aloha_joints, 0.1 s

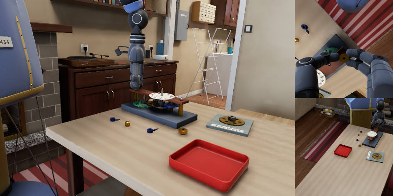R joints 121 16 -114 112 -65 21 84, 658 37 84, 0 0 -100, -19 98 0, 15, tips 0 -22 158, 15 15 160, -15 16 160. Torso joints 512. Camera 845 -823 278, -15 95 -26, 98 17 4
[2.108, 0.280, -1.993, 1.960, -1.133, 0.375, 1.460, 0.10, 0.000, -0.022, 0.158, 0.015, 0.015, 0.160, -0.015, 0.016, 0.160, 0.512]

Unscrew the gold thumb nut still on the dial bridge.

[2.128, 0.269, -2.017, 1.962, -1.106, 0.375, 1.059, 0.00, 0.000, -0.015, 0.155, 0.015, 0.009, 0.157, -0.015, 0.009, 0.157, 0.512]
